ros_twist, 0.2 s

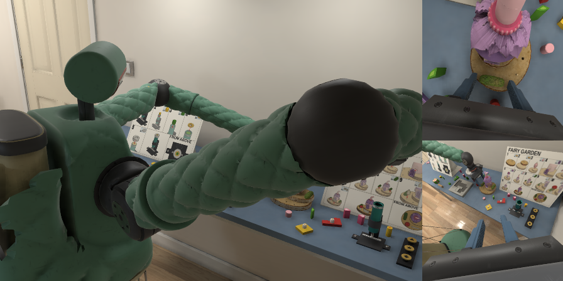R 629 -476 388, 40 60 -69, 84 -55 0, 35. L 845 -5 44, 7 -33 -94, -98 -22 1, 67. Base. Camera -304 -910 795, 61 71 -36, 76 -64 2

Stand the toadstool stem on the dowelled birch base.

right_twist: {linear: {x: 0.000, y: 0.000, z: 0.000}, angular: {x: 0.00, y: 0.00, z: 0.00}}
right_gripper: {position: 0.035}
left_twist: {linear: {x: 0.003, y: 0.067, z: 0.152}, angular: {x: -0.10, y: 0.11, z: 0.31}}
left_gripper: {position: 0.064}
cmd_vel: {linear: {x: 0.000, y: 0.000}, angular: {z: 0.00}}
